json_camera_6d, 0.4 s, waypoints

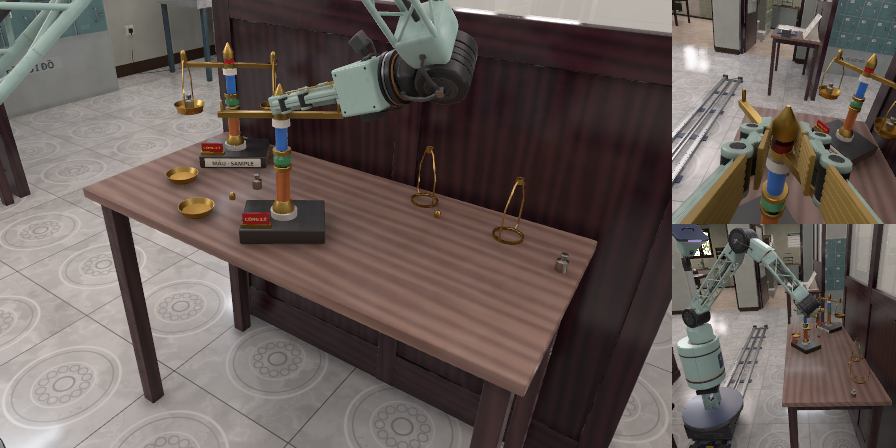R -95 -237 1032, -79 2 62, 56 -41 72, 27. Base. Camera 1365, 2 -86 -50
{"arm": {"position": [-0.095, -0.237, 1.032], "rotation": [-0.262, -0.914, -0.310, 0.558, -0.405, 0.724], "gripper": 0.027}, "base": [0.000, 0.000, 0.000]}

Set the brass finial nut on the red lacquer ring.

{"arm": {"position": [-0.095, -0.237, 1.032], "rotation": [-0.262, -0.914, -0.310, 0.558, -0.406, 0.724], "gripper": 0.044}, "base": [0.000, 0.000, 0.000]}
